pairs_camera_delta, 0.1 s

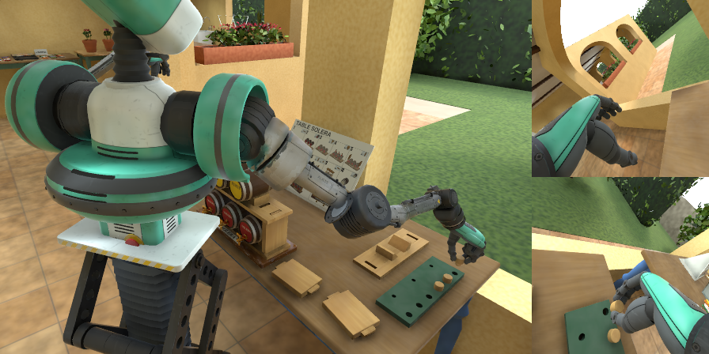R 562 232 993, -2 90 44, 99 7 -10, 16, tips 15 30 124, 24 61 125, 7 63 125, -10 42 56, -22 42 51. L -392 -364 1290, -3 61 79, -22 77 -60, 81, tips 15 1 125, 21 -95 126, 4 -95 126, -13 -95 122, -27 -95 107. Base. Camera 712, 2 -90 -44

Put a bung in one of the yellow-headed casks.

R: position x=-2 y=-3 z=+1 rotation rx=+0.0 ry=-0.4 rz=-0.2 grip=-14 thumb thumb_x=+1 thumb_y=+11 thumb_z=-3 index index_x=-1 index_y=-6 index_z=-2 middle middle_x=+0 middle_y=-5 middle_z=-2 ring ring_x=+0 ring_y=+0 ring_z=+0 little little_x=+0 little_y=+0 little_z=+0 | L: position x=+0 y=+0 z=+0 grip=-1 thumb thumb_x=+0 thumb_y=+0 thumb_z=+0 ring ring_x=+0 ring_y=+0 ring_z=+0 little little_x=+0 little_y=+0 little_z=+0 | base forward=+0 left=+0 turn_left=+0.0
